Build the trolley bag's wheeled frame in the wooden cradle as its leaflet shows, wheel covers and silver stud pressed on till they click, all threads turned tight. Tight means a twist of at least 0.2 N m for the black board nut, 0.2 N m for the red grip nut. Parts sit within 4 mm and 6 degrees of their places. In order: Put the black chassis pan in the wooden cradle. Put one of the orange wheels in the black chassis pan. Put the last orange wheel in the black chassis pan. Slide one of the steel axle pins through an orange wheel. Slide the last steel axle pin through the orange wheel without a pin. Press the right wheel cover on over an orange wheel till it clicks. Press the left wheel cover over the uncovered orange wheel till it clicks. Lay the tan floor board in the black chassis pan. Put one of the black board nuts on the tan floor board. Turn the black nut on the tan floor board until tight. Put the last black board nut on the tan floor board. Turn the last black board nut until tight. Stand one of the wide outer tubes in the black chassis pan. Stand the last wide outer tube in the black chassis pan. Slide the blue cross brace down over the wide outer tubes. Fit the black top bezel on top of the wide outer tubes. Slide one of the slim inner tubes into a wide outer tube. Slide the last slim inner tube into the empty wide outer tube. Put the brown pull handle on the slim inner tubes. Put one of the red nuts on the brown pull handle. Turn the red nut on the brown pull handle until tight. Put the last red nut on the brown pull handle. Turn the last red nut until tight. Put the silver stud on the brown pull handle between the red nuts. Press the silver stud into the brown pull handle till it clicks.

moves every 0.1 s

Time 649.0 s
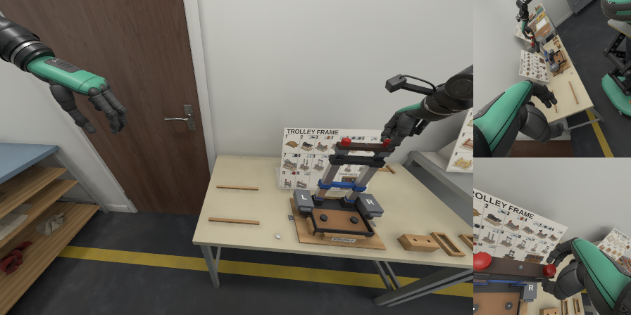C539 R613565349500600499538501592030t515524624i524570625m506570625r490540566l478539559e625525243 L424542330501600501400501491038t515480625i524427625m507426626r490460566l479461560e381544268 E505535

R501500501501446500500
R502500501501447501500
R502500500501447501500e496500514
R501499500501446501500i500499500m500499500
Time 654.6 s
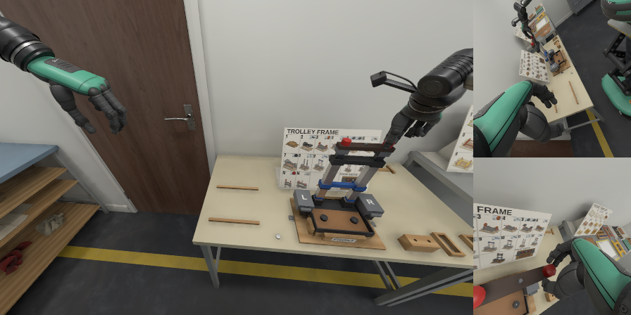C539 R613566349500600499569501573030t515524624i524570625m506570625r491540565l479539559e622522249 L424542330501600501400501491038t515480625i524427625m507426626r490460566l479461560e381544268 E505535

R501499500501442500500
R501499501501443501500e507512483
R501499500501446501500
R501499500501447501500
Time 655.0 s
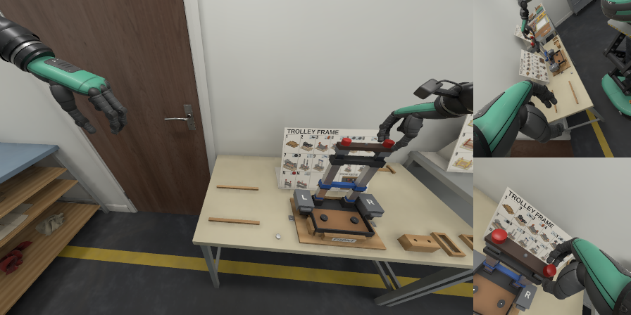C539 R614566349500600498498502600030t515524624i524570625m506570625r491540565l479539559e626527241 L424542330501600501400501491038t515480625i524427625m507426626r490460566l479461560e381544268 E505535

R501499500501447501500
R501499501501445501500t500503500i500497500m500497500e490497530
R501499501501443501500t500504500i500495500m500495500
R500499501501451501500t500504500i500495500
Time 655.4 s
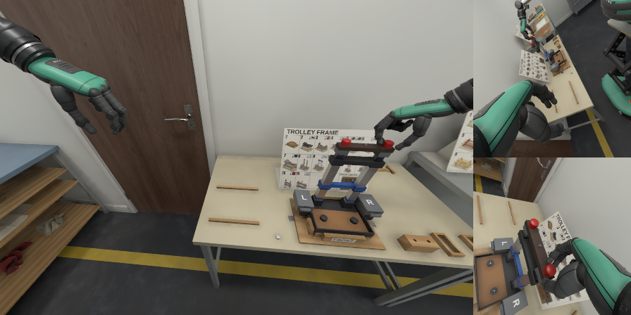C539 R614566349500600499430501571026t515526624i524567625m506567625r491540565l479539559e622527252 L425542330501600501400501491038t515480625i524427625m507426626r490460566l479461560e381544268 E505535

R499501500500491501500t500504500i500496500m500496500
R499500500500532500500t500504499i500498499m500498499e512498471
R500499498500553500500t501512497i499494498m500494498r499500498l500500498
R499499497500555500500t502516495i499493498m499493497r500500497
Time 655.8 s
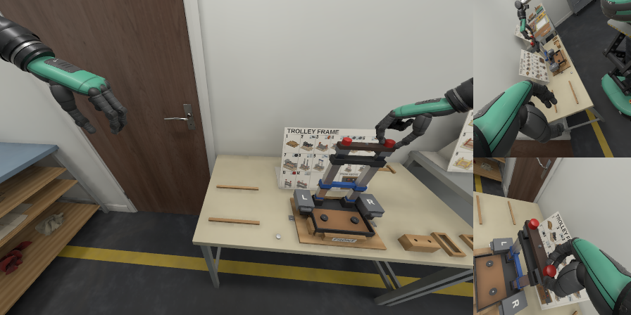C539 R614565349500600499445501583018t515530624i524563625m507564625r490540565l479539559e624526247 L424542330501600501400501491038t515480625i524427625m507426626r490460566l479461560e381544268 E505535

R499498499501554500500t502516495i499492498m499491496r500500497l501500497
R499499501501553500500i499493498r500500497
R499499501501554500500i499493498m500490497r500500497l501501497
R499499501500555500500t502514496m500491497r500500497e495488510
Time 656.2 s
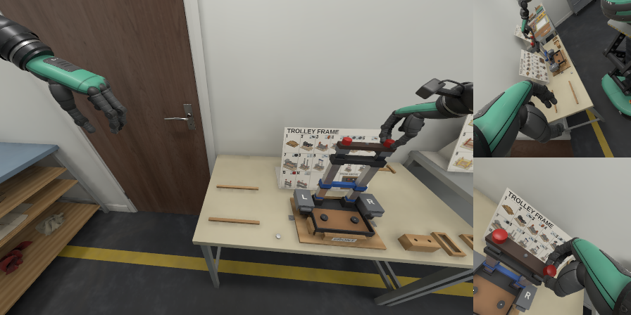C539 R614565348499600499516501599016t515532623i524562625m506564625r490540561l479539555e626526241 L424542330501600501400501491038t515480625i524427625m507426626r490460566l479461560e381544268 E505535

R499499500500557500500t501513496i499494498m500492497r500500497l500500498
R499499500499559500500t501512497i499495499m500493498r500501497l500500498e484478532
R499499501499560499500t501506499i500498500m500497499r500500499l500500499
R500499501499561499500t500501500i500500499m499500500r500500502l500500501e471477546
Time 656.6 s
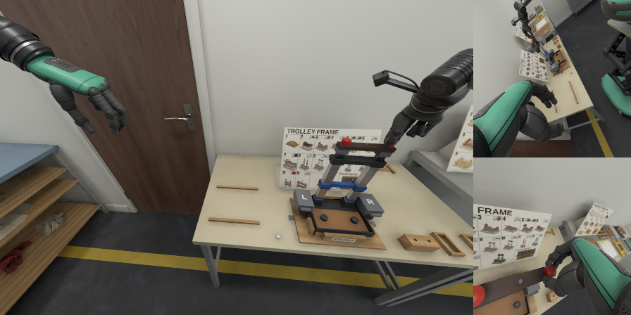C539 R613565349499600500582501557017t514531624i524562625m507564625r491541558l479540553e620519252 L424542330501600501400501491038t515480625i524427625m507426626r490460566l479461560e381544268 E505535

R500499500499536499500t500499500i500501500m500501500
R500499499499492500500i500502500m500501500
R501500498499456500500t501498499i500502500m500502499
R501500497500442500500t501498500i500503500m500502500
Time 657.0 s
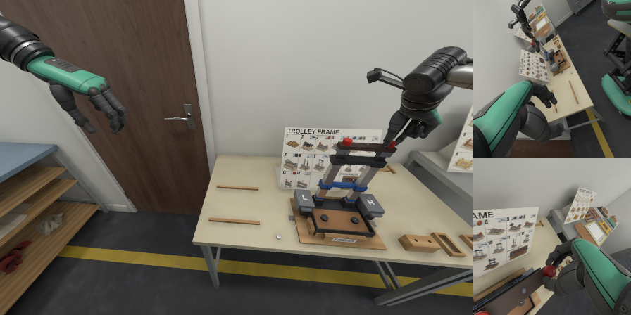C539 R614565349499600499585501553021t515529624i524564625m506566625r491540560l479540554e620518253 L425542330501600501400501491038t515480625i524427625m507426626r490460566l479461560e382544267 E505535

R501500498500440500500t500496500i500503500m500503500e519519463
R500500499500441500500t500498500
R500499501501443501500i500501500
R500500501501445501500t500499500i500501500m500501500r500500501l501500501
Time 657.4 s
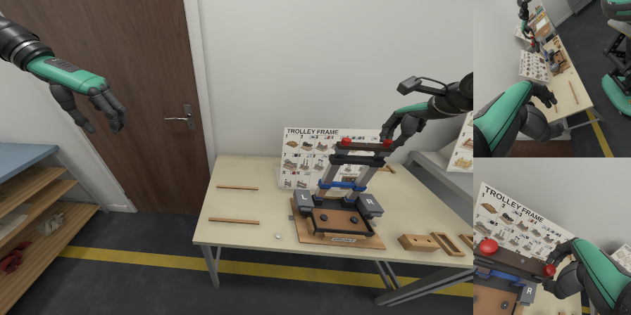C539 R614565348500600498520502598027t515526624i524567625m506569625r491540560l479540554e625525242 L424542330501600501400501491038t515480625i524427625m507426626r490460566l479461560e381544268 E505535

R501499500501446501500i500502500r500500502l500500502
R501499500501446501500r499500503l500500503
R501500500501446501500t500501500i500499500m500498500r499500505l500499504e491495527
R501500501500444501500t500504500i500497500m500495500
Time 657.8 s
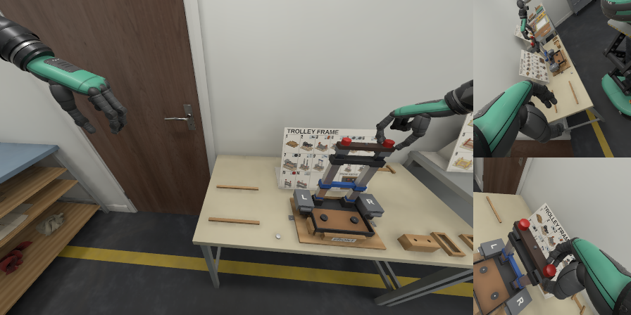C539 R614566349500600499449501586028t515525624i524568625m506569625r490540564l479539558e624527247 L424542330501600501400501491038t515480625i524427625m507426626r490460566l479461560e381544268 E505535

R500499501500446501500
R498499501501481501500i500496500m500496500
R499500501500525500500t501501500i499500500m500499500
R500499498500551500500t502512497i499495499m500494498r500500498l500501499
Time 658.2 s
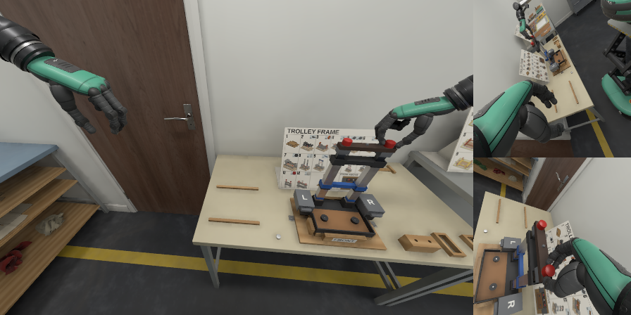C539 R614566349501600499427501569021t515529624i524565625m506564625r490540566l479539559e622526252 L425542330501600501400501491038t515480625i524427625m507426626r490460566l479461560e381544267 E505535

R499499497501555501500t503521493i499491497m499490496l501500498e514500462
R498499498501554501500t502516495i499493498m499493497r500500498l501500498
R498499501501553500500t501504499i499499500m500500499r501500500l501500500
R498499502501544500500t500494501i500504501m501506501r500500502l500500502
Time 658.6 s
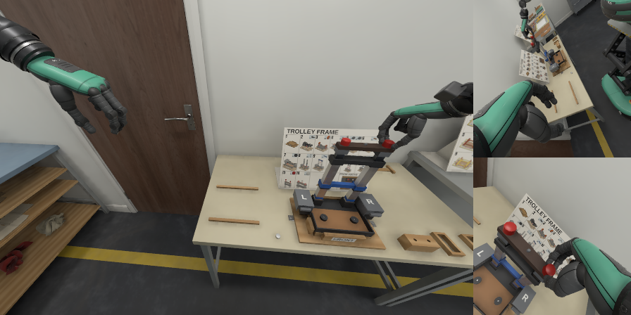C539 R614566348500600499493501600017t514532623i523564625m506563625r490540564l479539558e626526241 L424542330501600501400501491038t515480625i524427625m507426626r490460566l479461560e381544268 E505535

R499498502501525500500t501492501i500505501m501507501
Rt501492501i501505500m500506500
Ri500503500m500503500
Rt500499500i500501500
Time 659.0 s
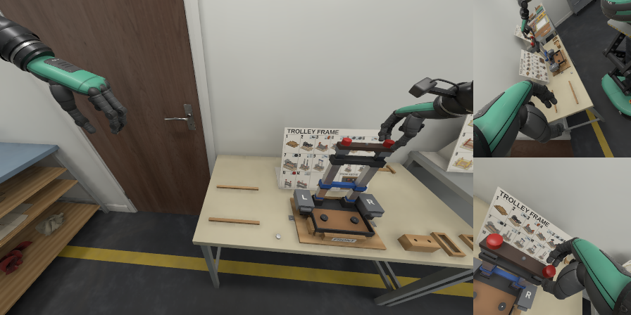C539 R614565349499600500515500599032t515523624i524570625m506570625r490540566l479539560e626526241 L424542330501600501400501491038t515480625i524427625m507426626r490460566l479461560e381544268 E505535

R500500500500498500500m500499500
R499500499499482500500m500499500
R500500499499464499500
R501500500500464500500
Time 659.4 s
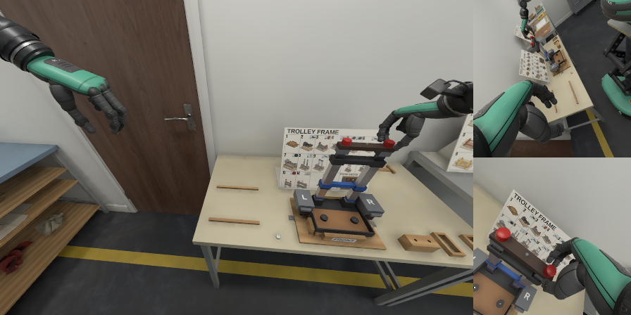C539 R614565348500600499492501600031t515524624i524570626m506570625r490540566l479539560e626527241 L425542330501600501400501491038t515480625i524427625m507426626r490460566l479461560e381544268 E505535

R501500501501480500500
hold
hold
hold
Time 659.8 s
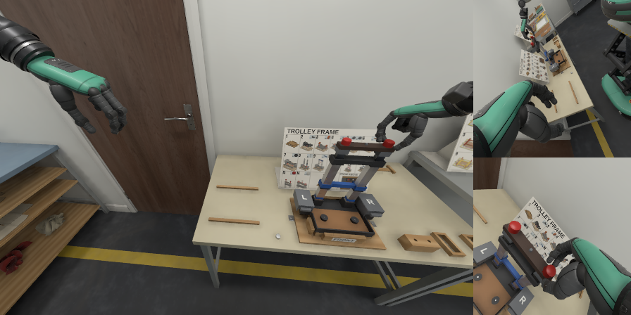C539 R614565349500600499475501597031t515524624i524570626m506570625r490540566l479539560e625527242 L424542330501600501400501491038t515480625i524427625m507426626r490460566l479461560e381544268 E505535

hold
hold
R501500499
hold
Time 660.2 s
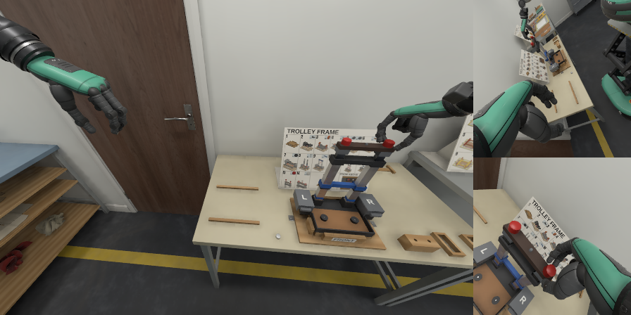C539 R614566349500600499475501597031t515524624i524570626m506570625r490540566l479539560e625527242 L424542330501600501400501491038t515480625i524427625m507426626r490460566l479461560e381544268 E505535

hold
hold
Rt500503500i500496500m500497500
Rt500509500i500494500m500495500
Rt500509500i500494500m500495500
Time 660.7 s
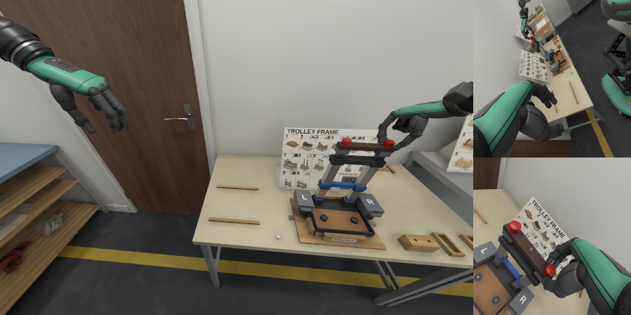C539 R614565348500600499475501597022t515529624i524566626m506566625r490540566l479539560e626527242 L424542330501600501400501491038t515480625i524427625m507426626r490460566l479461560e381544268 E505535

Rt500504500i500494500m500495500
Rt500498500i500499500m500498500
Rt501515495i499492497m500493497r500500499l500500499
Rt503529488i498486495m499488494r500500497l501500497
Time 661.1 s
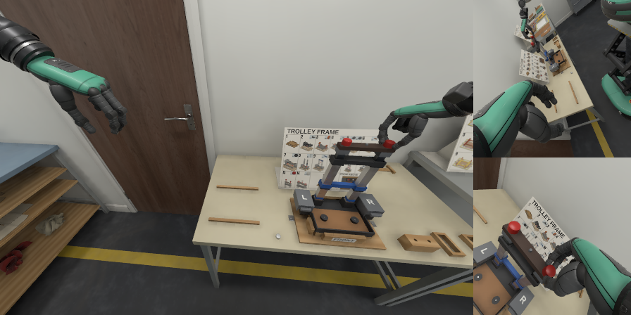C539 R614565348500600499475501597017t515531624i524563625m506563625r490540565l478539559e626527242 L424542330501600501400501491038t515480625i524427625m507426626r490460566l479461560e381544268 E505535

Rt504534485i497483494m499486493
Rt504532486m499486493r500500497l501501497
Ri497483494m500485493r500500497l501501497
R500499499500501500500t504530487
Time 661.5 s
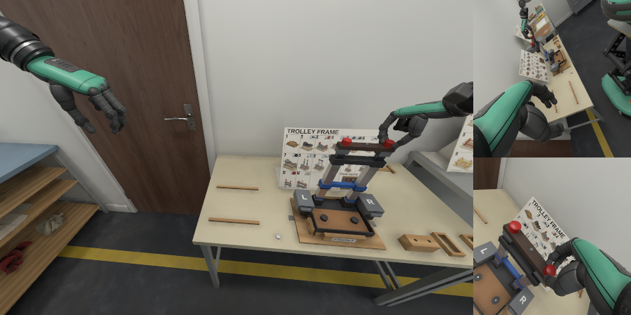C539 R614566348500600500475500597015t515533624i524563625m506563625r490540561l479540555e626527242 L424542330501600501400501491038t515480625i524427625m507426626r490460566l479461560e381544268 E505535

R500498499500506500500t504528488i498484494m500486494r500500497l500500498
R500498500500511500500t503526489i497486495m499487494l500500498
R499498500500514500500t503524491i497487496m499488495r500501497l500500498e500495496
R499498500500515500500t503523491i497488496m499489495l500501498
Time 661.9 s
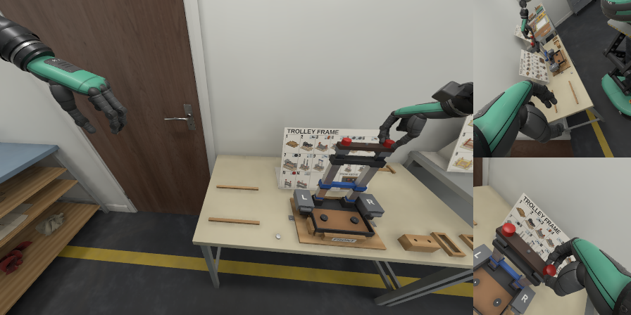C539 R614565348500600500490500599015t515533624i524563625m506563625r490540558l479540552e626527241 L424542330501600501400501491038t515480625i524427625m507426626r490460566l479461560e381544268 E505535

R500498499500515500500t503522492r500501498
R500499499500515500500t503521493i498488496m500490496r500501499l500501499
R500499500500515500500l500501499
R500499500500515500500i498489496r499501499
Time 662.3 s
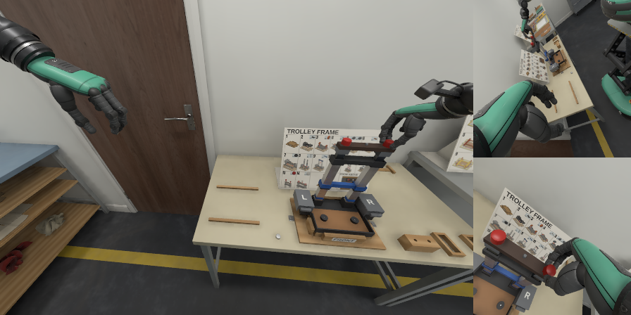C539 R614565349500600500511500599015t515533624i524563625m506563625r490542557l478541551e626526240 L424542330501600501400501491038t515480625i524427625m507426626r490460566l479461560e381544268 E505535

R500499500500515500500t503520493r499501499
R499499499500514500500t503519493m500491496r500501499
R499499500500514500500
R500499500499515500500
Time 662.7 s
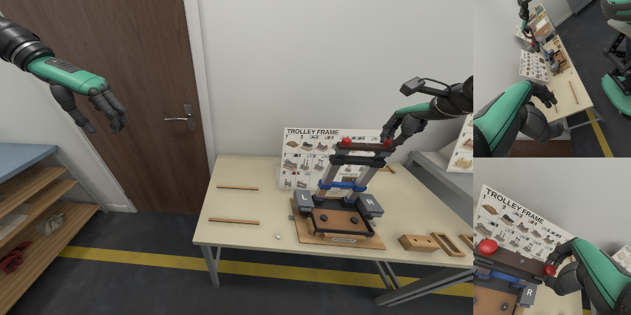C539 R614565349500600500531500595016t515532624i524563625m506563625r490542556l478542551e625525241 L424542330501600501400501491038t515480625i524427625m507426626r490460566l479461560e381544268 E505535

R500499500499515500500t504520492m500490496
R500499499500514500500
Rt504522492i498488496
R500499499500503500500t503523491m500489495
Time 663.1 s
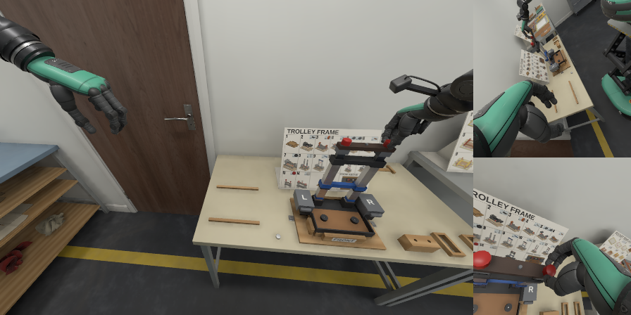C539 R614565348499600500545500589015t515532624i525563625m506563625r490542556l478542551e625524243 L424542330501600501400501491038t515480625i524427625m507426626r490460566l479461560e381544268 E505535

Rt504524491i497487495
hold
Rt504523491
hold
hold
R499498500t504524490
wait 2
R500498499t504524491
Rt502512497i499494498m500495498
Rt500499500i500501500m500500501
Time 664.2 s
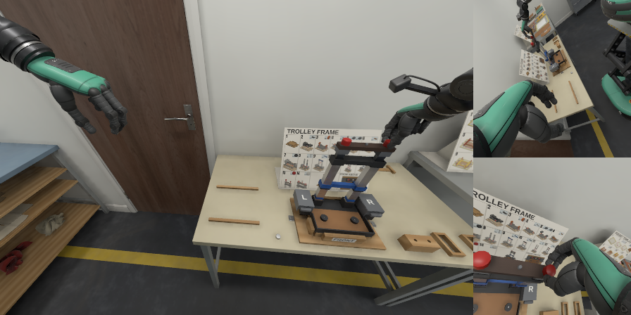C539 R614565348500600500545500589016t515532624i524563625m506563625r490542556l478542551e625524243 L424542330501600501400501491038t515480625i524427625m507426626r490460566l479461560e381544268 E505535

Rm500501500
Rt500499500i500501500m500502500
Rt500499500i500502500m500502499
Rt500498500i500503500m500503500
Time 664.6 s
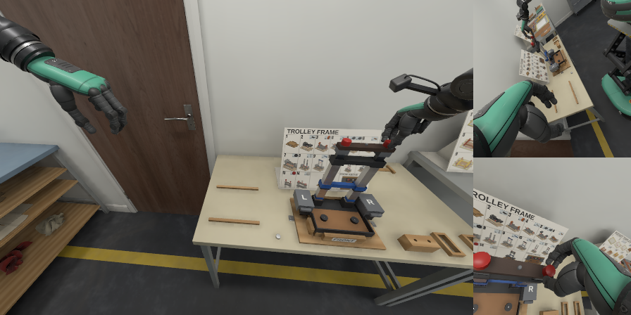C539 R614565348499600500545500589021t515530624i524566625m506566625r490542556l478542551e625524243 L424542330501600501400501491038t515480625i524427625m507426626r490460566l479461560e381544268 E505535

Rt500494500i499505500m500505500r500498503l500499501
Ri499503500r500498506l501498505
Rm500502500r500499505l500499504
Rr500500503l500500504
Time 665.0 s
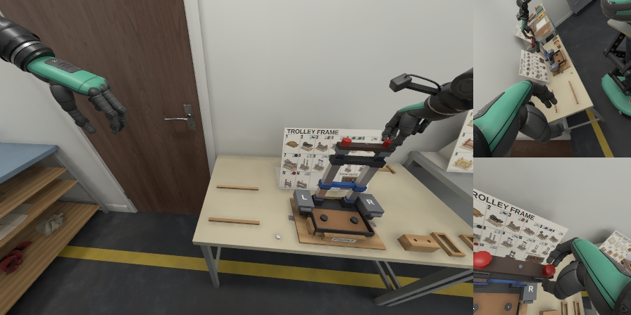C539 R614565348499600500545500589031t515524624i523570625m506570625r490541561l478540555e625524243 L425542330501600501400501491038t515480625i524427625m507426626r490460566l479461560e381544268 E505535

R500500500500488500500r500500502l500499504
R500500500500468500500r500500502l501499504e503504492
R501500499500453500500r500500502
R502499499501448500500r500500502
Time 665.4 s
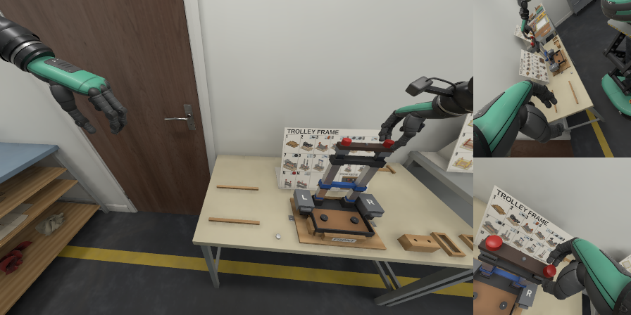C539 R614565348500600499510501599031t515524624i523570625m506570625r490541564l479539559e626525241 L424542330501600501400501491038t515480625i524427625m507426626r490460566l479461560e381544268 E505535

R502499500501460500500r500500502
R501499501501480500500r500500502
R499499501
hold
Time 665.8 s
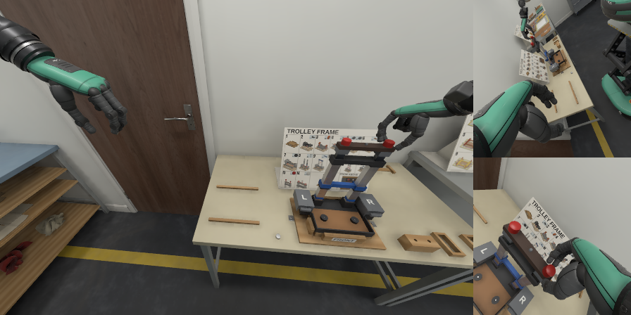C539 R614565348500600500475500597031t515524624i523570625m506570625r490540566l479539559e625526242 L424542330501600501400501491038t515480625i524427625m507426626r490460566l479461560e381544268 E505535

hold
Rt500503500i500496500m500497500
Rt500508500i500495500m500491500
Rt500510500i500495500m500495500
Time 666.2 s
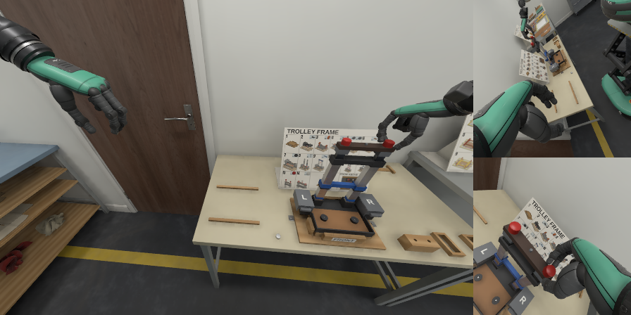C539 R614565349500600500475500597025t515527624i523566626m506567625r490541566l479539559e625526242 L424542330501600501400501491038t515480625i524427625m507426626r490460566l479461560e381544268 E505535

Rt500504500i500495500m500495500
Rt500499500i500499500m500498500
Rt502514495i499492497m499491496r500500499l500500499
Rt504529488i498487495m499486493r500500497l500500497
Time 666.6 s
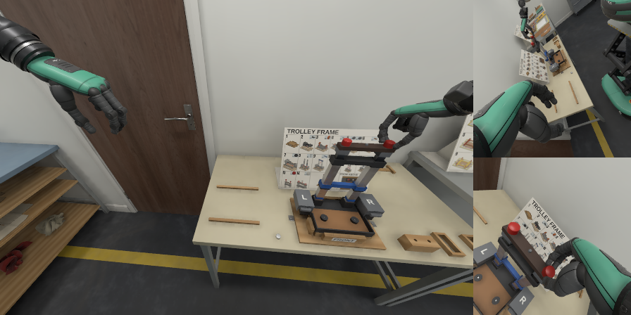C539 R614565349500600500475500597019t515530624i523563625m506563625r490540566l479539559e625526242 L425542330501600501400501491038t515480625i524427625m507426626r490460566l479461560e381544268 E505535

Rt504534485i498484494m499484492l501500497
Rt503529488i498487495m500486494r500500497
Rt503523491i498489496m500488495r500500497l501501498
R500499499500501500500l500500498
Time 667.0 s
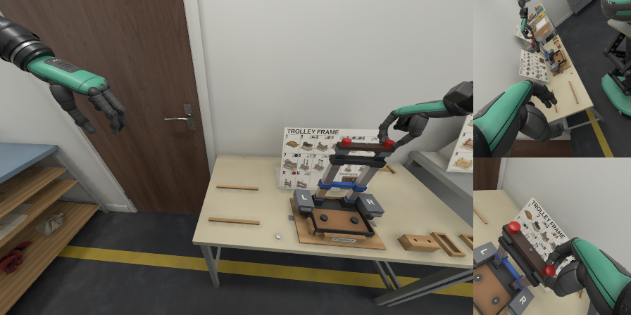C539 R614565349500600500475500597016t515532624i524563625m506563625r490540562l479539556e625526242 L424542330501600501400501491038t515480625i524427625m507426626r490460566l479461560e381544268 E505535

R500499499500506500500t502522492i498489497m499489495r500500497l500500498
R500500500500511500500t502521493i498490497m499489496l500500498
R500500500500514500500t502520493r500500497l500501498
R500500500500515500500t503519493l500501498
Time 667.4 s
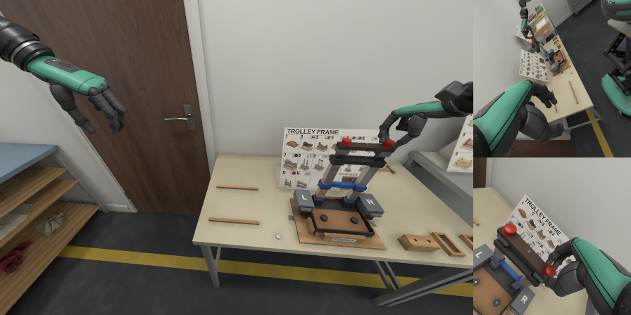C539 R614565349500600500487500599016t514532624i523563625m506563625r491540559l479540553e626527241 L424542330501600501400501491038t515480625i524427625m507426626r490460566l479461560e381544268 E505535

R500500499500515500500t503519494i499491497m500490496r499501498
R500500499500515500500t503518494l500501499
R500500500499515500500
R500500500499515500500r500501499l500501499e498493502
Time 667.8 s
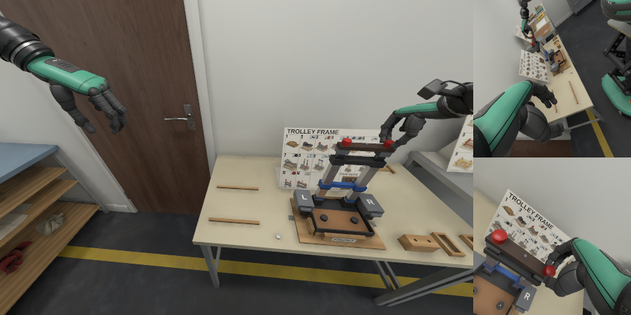C539 R614565349500600500508500600016t514531624i524562625m506563625r490541557l478541551e626527240 L424542330501600501400501491038t515480625i524427625m507426626r490460566l479461560e381544268 E505535

R500500500500515500500t504519494
R500500500500515500500t504522492i498490497m500488495r500502499
R500500500500515500500t505525490i498489496m499487494
R500500500499515500500t506528489i497487496m499486494
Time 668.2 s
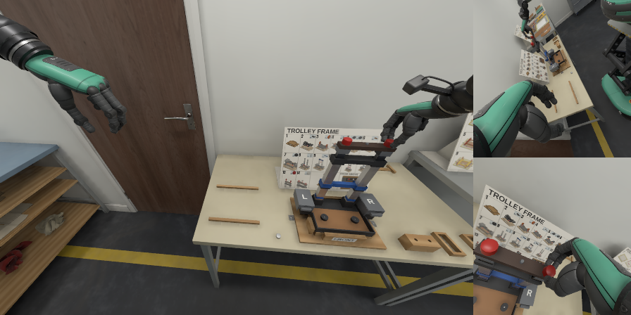C539 R614565348500600500529500596016t513532624i524562625m507563625r490543556l478542551e625524241 L424541329501600501400501491038t515480625i524427625m507426626r490460566l479461560e381543268 E505535

R500500499499515500500
R500500500500513500500t507527489
R500500500500508500500
Rt508526490i498488496
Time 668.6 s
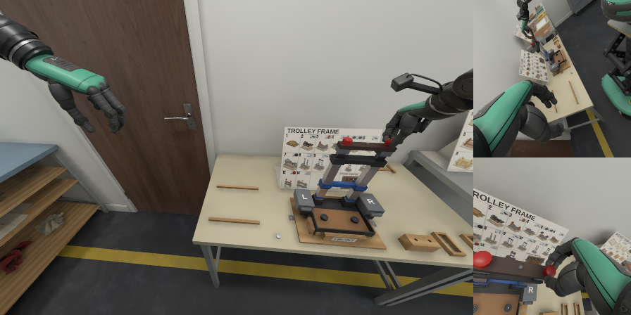C539 R614565348500600500544500590016t512532624i523562625m506563625r490543556l478542551e625523243 L425541330501600501400501491038t515480625i524427625m507426626r490460566l479461560e381544268 E505535

Rt508525491i498489496m499487494
Rt508524491
Rt508523491m500488495
hold
hold
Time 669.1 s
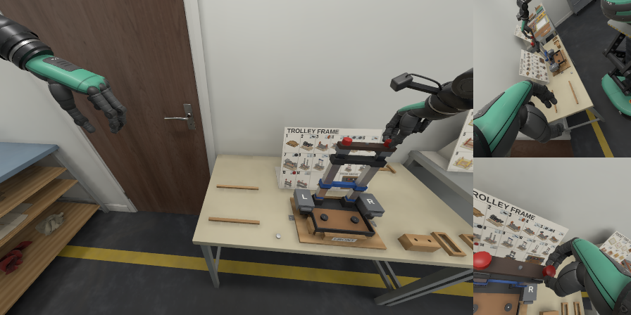C539 R614565349499600500544500590016t513531624i523562625m507563625r490543556l478542551e625523243 L424541330501600501400501491038t515480625i524427625m507426626r490460566l479461560e381544268 E505535

R500501500
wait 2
Rt505517495i499492498m499491497
Rt502505499i500498499m500497499
Rt500499500i500501500m500501500
Rt500499500i500501500m500501500
Rt500499500i499502500m500502500
Rt501498500i499502500m500502500
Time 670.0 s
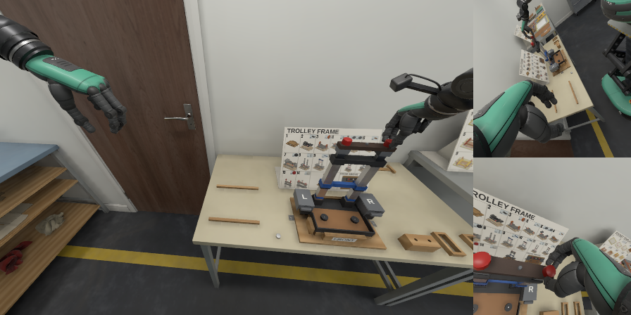C539 R614565348499600500545500589021t513529624i523564625m507565625r490543556l478542551e624523243 L424541330501600501400501491038t515480625i524427625m507426626r490460566l479461560e381544268 E505535

Rt501494500i500506500m500505500r500499502l500499501
Rt501495500m500505500r500498504l500499504
Rt501497500r500497505l500499503
Rr500499506l501499505
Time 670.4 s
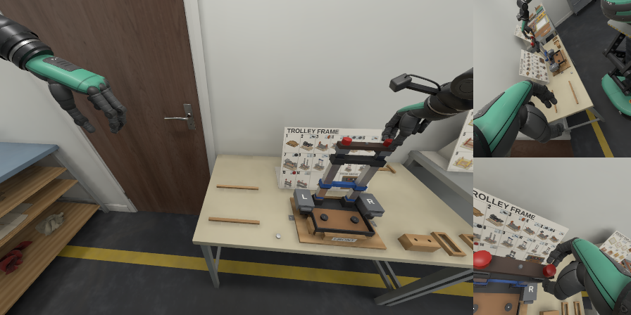C539 R614565348499600500545500589031t514524624i523570625m507570625r490541560l478541554e624523243 L424541330501600501400501491038t515480625i524427625m507426626r490460566l479461560e381544268 E505535

R500499500500496500500l500500503
R500500500500478500500r500501503l500500503
R501500499500460500500t501500500r500500502
R502500499500450500500r500500502
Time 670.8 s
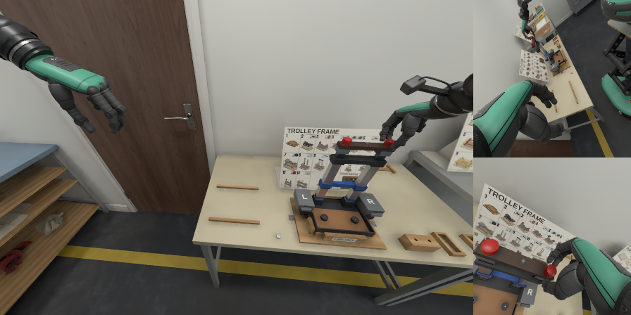C539 R614565348500600499519501598032t514524624i523570625m507570625r490541564l478540558e626525241 L425541330501600501400501491038t515480625i524427625m507426626r490460566l479461560e382544268 E505535

R502499500501452500500l501500501e500503502
R501499501502469500500r500500501
hold
Rl500499501
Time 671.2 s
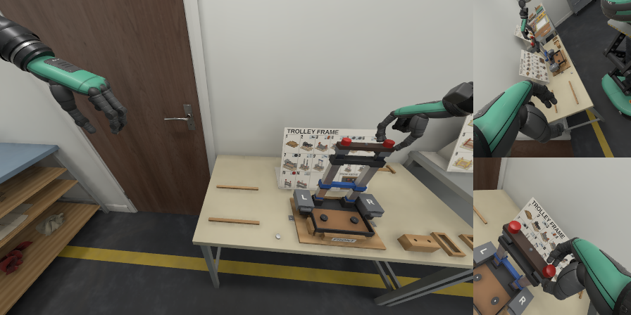C539 R614565349500600500474500597032t515524624i523570625m507570625r490541566l479540558e625526242 L425542330501600501400501491038t515480625i524427625m507426626r490460566l479461560e381544268 E505535

hold
Rt500499500m500499500
Rt500505500i500494500m500494500
Rt500510500i500490500m500490500
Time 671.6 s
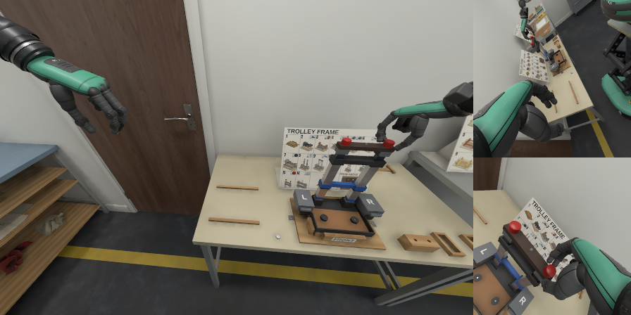C539 R614565349500600500474500597029t515524624i523569625m507568625r490541566l478539559e625526242 L424542330501600501400501491038t515480625i524427625m507426626r490460566l479461560e381544268 E505535

Rt501510498i500496499m499495498r500500499l501500499
Rt500499500i500499500m500498500r500499500l501500500
Rt501510497i499494498m499493497r500500499
Rt502524492i498486496m499486495r500500497l500500498
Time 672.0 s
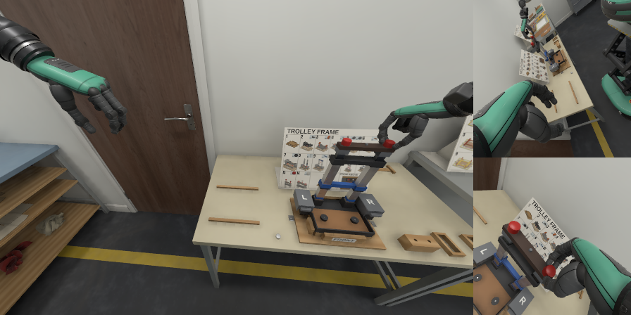C539 R614565349500600500474500597018t515530624i523563625m506563625r490540565l479539559e625526242 L424542330501600501400501491038t515480625i524427625m507426626r490460566l479461560e381544268 E505535

Rt505538483i497481493m499481491
Rr500500497l501500497
Rt504536483i498481493m499481491r500500497l501501498
Rt502528488i499485495m499485493l501501498
